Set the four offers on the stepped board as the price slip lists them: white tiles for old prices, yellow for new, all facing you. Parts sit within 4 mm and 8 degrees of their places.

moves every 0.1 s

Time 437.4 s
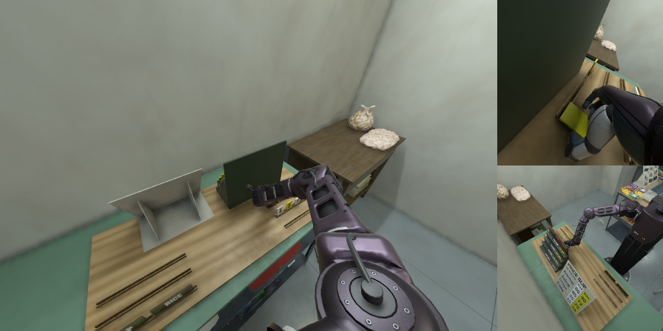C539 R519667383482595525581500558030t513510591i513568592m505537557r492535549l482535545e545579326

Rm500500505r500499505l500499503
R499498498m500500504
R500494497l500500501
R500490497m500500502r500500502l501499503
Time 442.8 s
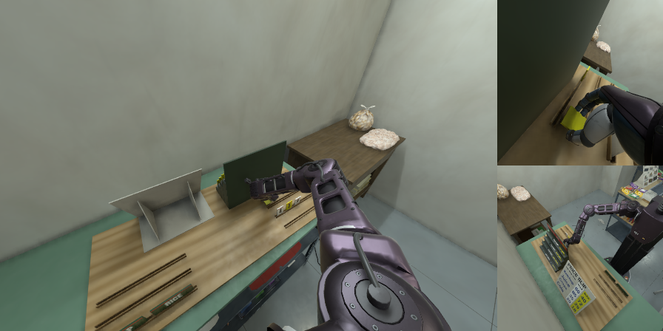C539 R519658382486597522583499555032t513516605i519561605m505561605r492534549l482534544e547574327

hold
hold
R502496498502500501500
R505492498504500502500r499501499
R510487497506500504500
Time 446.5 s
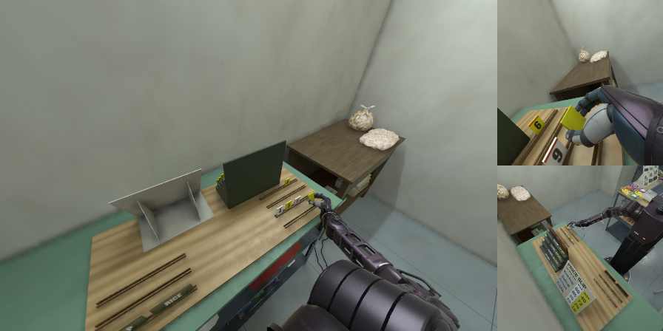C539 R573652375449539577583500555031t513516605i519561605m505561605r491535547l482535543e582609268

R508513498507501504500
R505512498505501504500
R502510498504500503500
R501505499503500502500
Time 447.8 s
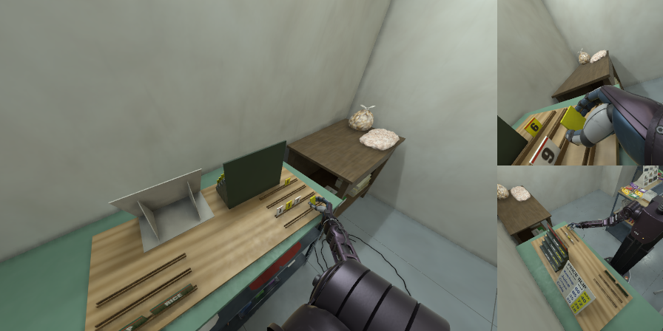C539 R575656374447530580584500555031t513516605i519561605m505561605r491535547l482535543e564623265

hold
R499500500500500499500
R499502500499501498500
R499503499t500512498m501494498r500501499
R499503498499501499500
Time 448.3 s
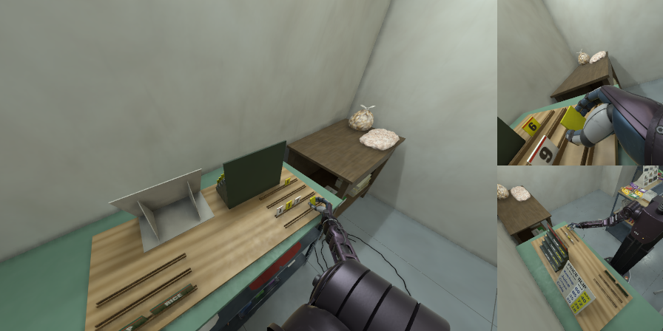C539 R575657374449532580584500554032t513516605i519560605m505561605r491536547l482535543e564623265

R499503498
R499503499
R499503499
R500503499501500500500e495502503
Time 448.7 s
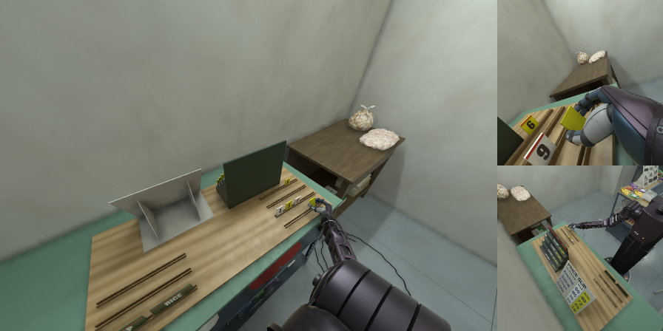C539 R575658374449532580584500554031t512516605i519560605m506560605r491536547l482535543e563624265

R500503499e495502503
R500502499501500501500
R500502498501500501500
R500502498
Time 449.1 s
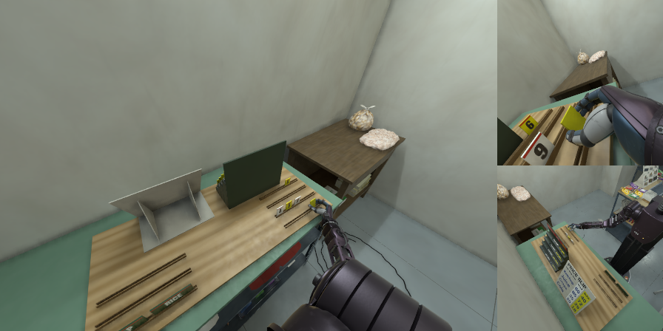C539 R575660373449530580584500554032t512516605i519560605m506560605r491536547l482535543e561625265

R500502498501500500500
R500502498
hold
R500502498
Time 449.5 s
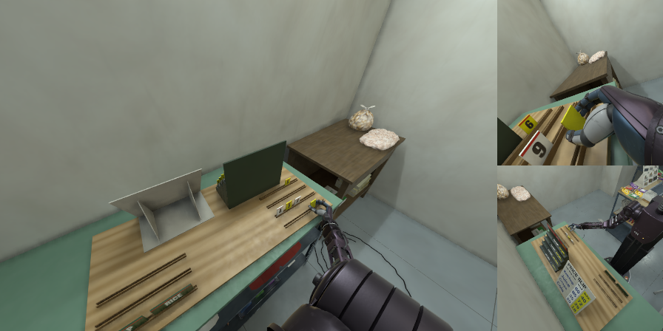C539 R576660373449530581584499554032t512516605i519560605m506560605r491536547l482535543e559626266

hold
hold
hold
R500500499t502513498m499494498
R501500497t501509498i500496499m499495498
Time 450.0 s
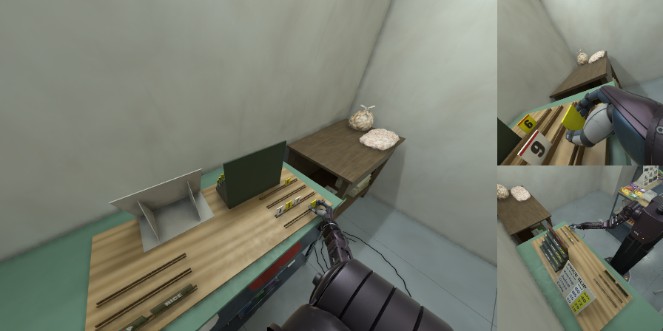C539 R576661373449530581584499554032t513516605i519560605m506560605r491536547l482535543e559626266

Rt500503500i500499500m500498500
Rt499499500i500501500m501501500
Rt499497500i500503500m501504500
Rt500495500i500505500m500505500
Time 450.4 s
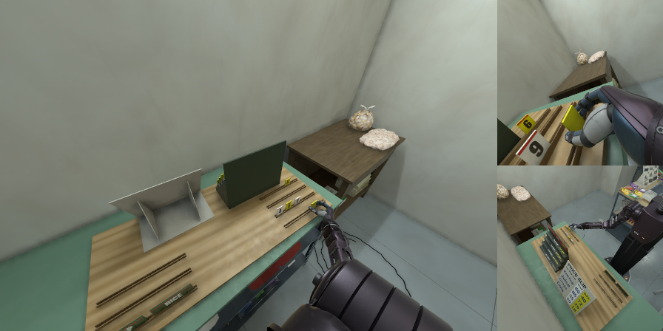C539 R576661372449530581584499554035t512514605i520562605m506562605r491536547l482535543e559626265

Rt500494500i500507500m500507500r500499503l500500501
Rt500497500m499505500l500498505
Rr500498506l500499503
R499498499
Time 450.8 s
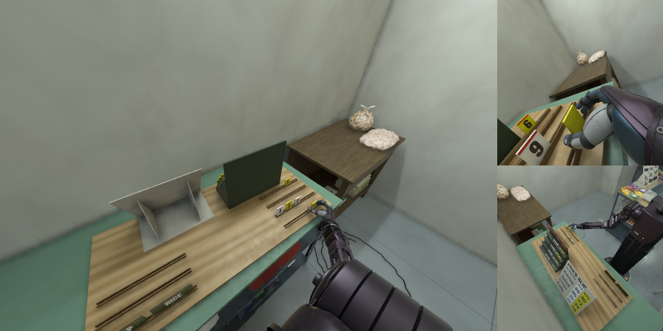C539 R576661372449530581584499554046t512510605i520569605m506569605r491534551l482533546e559626265

R502494494r500500503l501499502
R506488488r500500502l501499503
R506477485498496497500r500500502
R499470485496491493500
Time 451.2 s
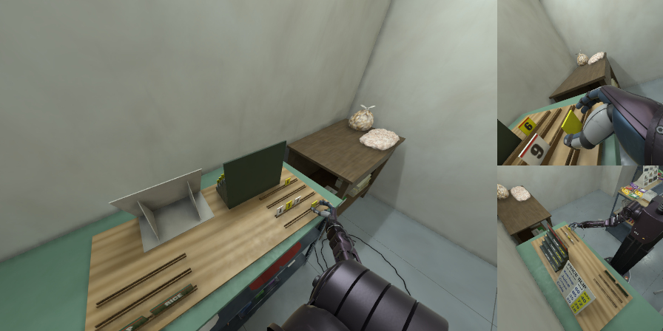C539 R578657369448531580584499555047t512510605i520569605m505569605r492534554l482533549e566623260

R482474484493484487500r500500501l500500501
R465483481492479481500e548458490
R452492479492476477500e539460498
R444496477493475475500t500506500i500494500m500494500e534459509
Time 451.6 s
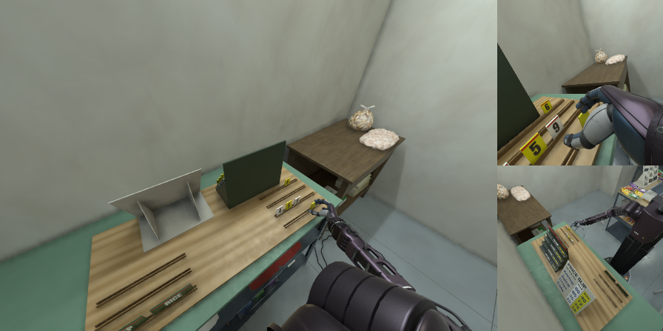C539 R567650361440551562566488574047t512510605i520569605m505569605r492534555l482532550e585607255

R439496478492476476500t500502500i500499500m500499500e532453526
R436495480491477477500t501507499i500497499m500497499r500500499l500500499e527448543
R434496480491478478500t500504500i500495500m500495500r500500501l500501500e517450556
R434497479493478479500t500504500i500495500m500495500r500500501e505456563
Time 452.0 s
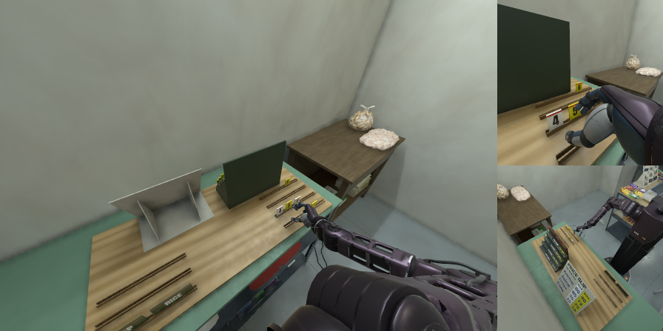C539 R543649352445575536535481592036t513516604i520564605m505564605r492534555l482533549e596588269

R436499476495479479500t500504500i500496500m500496500l500500501
R439499472496478477500t500502500i500499500m500499500r500500499
R449498469497475477500t500506499i500497500m500497500r500500498l501500499
R460495467498472477500t500501500i500499500m500499500r500500499l501500500
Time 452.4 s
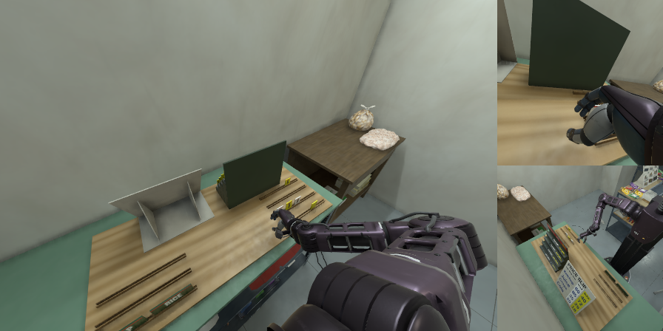C539 R521649340462591518501481598028t513520604i520560605m505560605r492534555l482533550e592579290

R470493467498471479500t500506499i500497499m500497499r500500499l500500499
R476492468499471480500t500501500i500499500m500499500r500500501l500500501
R478494472501474483500t500505499i500497500m500497500r500500499l500500499
R479496478502478486500t500497501i500501501m500501501r500500501l500500501
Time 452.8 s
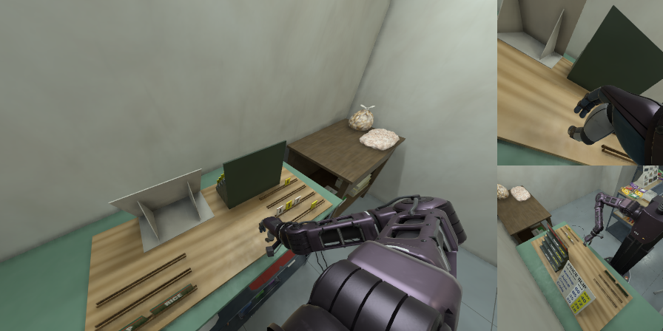C539 R512647327484599507461487591022t513523604i520558605m505558605r492534555l482533550e588576297

R482499484503484490500
R485501489503489493500i500501500m500501500
hold
R495500498
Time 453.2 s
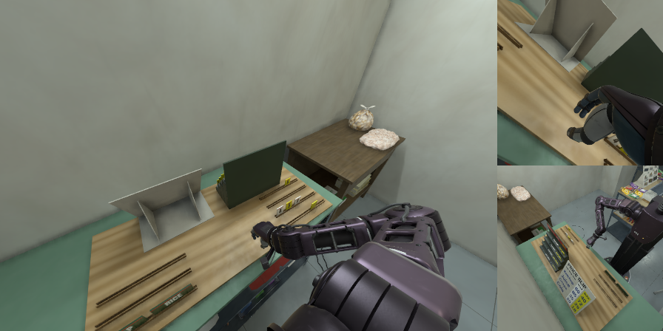C539 R507647323494599509445489583025t513520605i520558605m505558605r492534556l482533550e586583296

hold
R499500499500500500500
hold
R499500500 B500498500
B500492500
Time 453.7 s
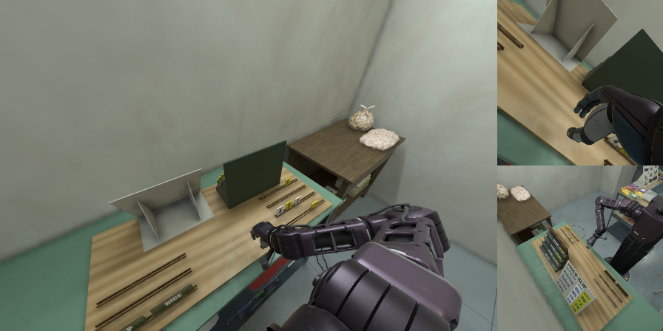C539 R507647322494599509445489583025t513520605i520558605m505558605r492534556l482533550e586583296

B500484500
B500476500
B500468499
B501461499
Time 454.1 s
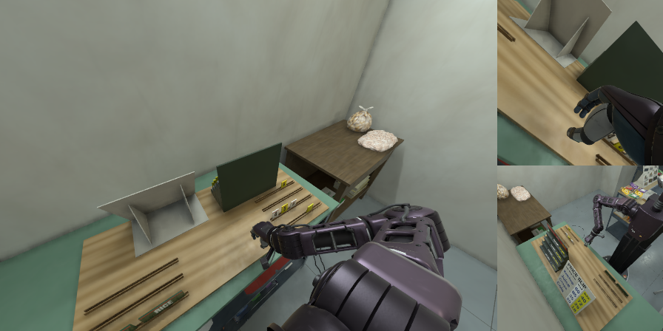C539 R507647323494599509445489583025t513520605i520558605m505558605r492534556l482533550e587583297

B501454500
B501450500
B500446499
B500444499
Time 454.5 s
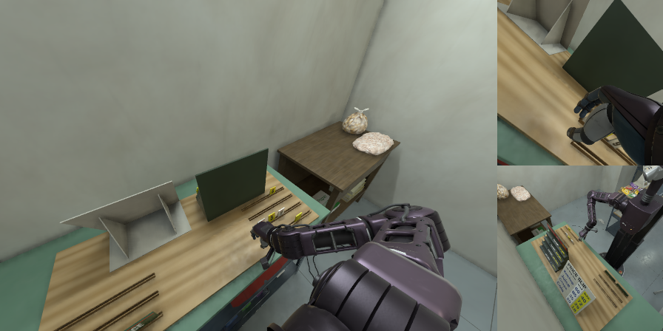C539 R507648323494599509445490583025t513520605i520558605m505558605r492534556l482533550e587583296

B500442499
B501441499
B501442500
B501445500
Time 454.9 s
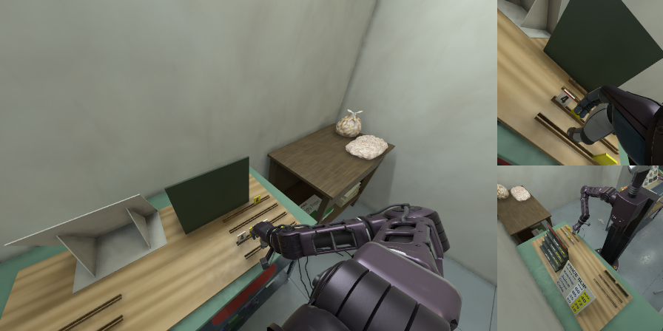C539 R507648323494599509445489583025t513520605i520558605m505558605r492534556l482533550e586583296

B500448499
B500453499
B500460500
B501466500
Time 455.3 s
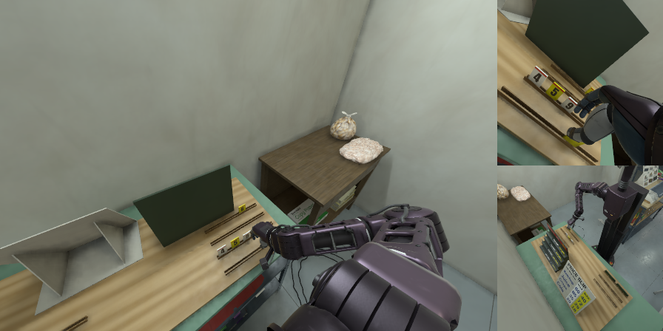C539 R506648322494599509445489583025t513520605i520558605m505558605r492534556l482533550e587583297

B501473500
B500481500
B500490500
hold
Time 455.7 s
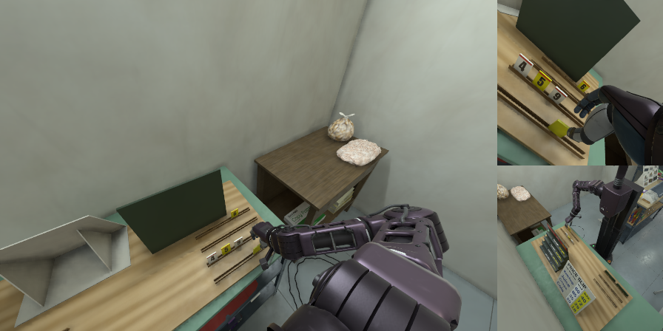C539 R506648322494599508445489583025t513520605i520558605m505558605r492534556l482533550e585583296

hold
hold
hold
hold
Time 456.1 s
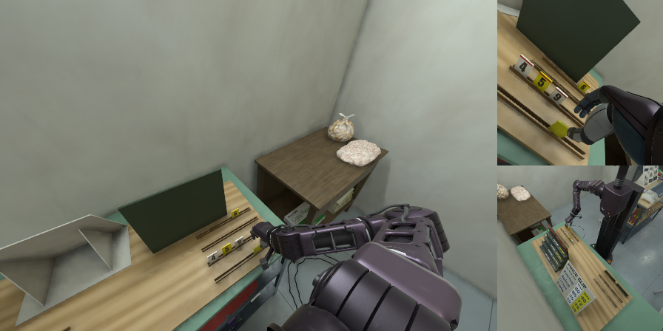C539 R507647323494599509445489583025t513520605i520558605m505558605r492534556l482533550e586583296

R500506499t500503499
R499513498t500508498i500497499m500497499r500500499l501500499
R498520498t500503500i500499500m500499500
R499524499t500505500i500498500m500498500l500500499
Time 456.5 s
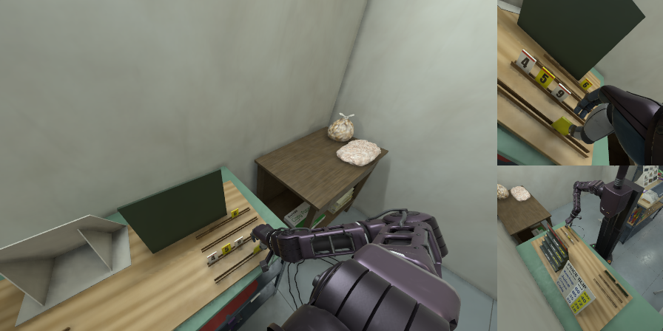C539 R507652322494599509445490583018t513526604i520557605m505557605r492534555l482533550e586587294

R499521499t501507498i500497499m500497499r500500497l500500498
R499516499t500498500i500498500m500498500r500500501l500500501
R499508499t500501500r500500501l500500501
Rt499495501m500500501
